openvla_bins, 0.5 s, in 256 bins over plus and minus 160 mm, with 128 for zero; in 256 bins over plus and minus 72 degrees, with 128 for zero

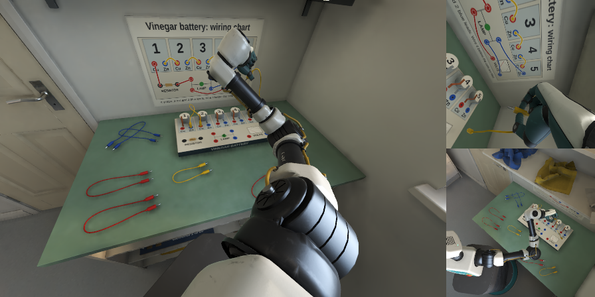R 115 -298 611, 61 29 74, -22 -83 51, 1, tips 18 35 106, 19 56 108, 7 45 63, -10 43 56, -22 42 51. Base. Head -50 45. Camera 1403, 5 -67 -74

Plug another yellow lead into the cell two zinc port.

93 184 160 118 119 130 0 127 121 133 127 134 132 128 128 128 128 128 128 128 128 128 128 128 128 128 128
